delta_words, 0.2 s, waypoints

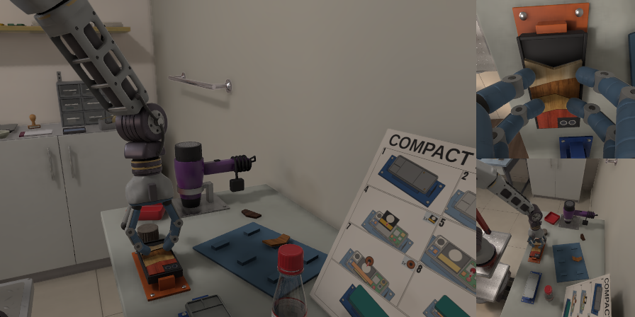R -177 382 717, 6 99 -13, 93 -1 38, 41, tips 18 -28 146, 18 29 147, -18 20 145, -18 -20 145. Base. Camera 436, 0 27 96, 100 1 0

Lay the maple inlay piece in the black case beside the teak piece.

R right 1 down 2 close 15t500506498i500491498m500500500r500499500 B500500500
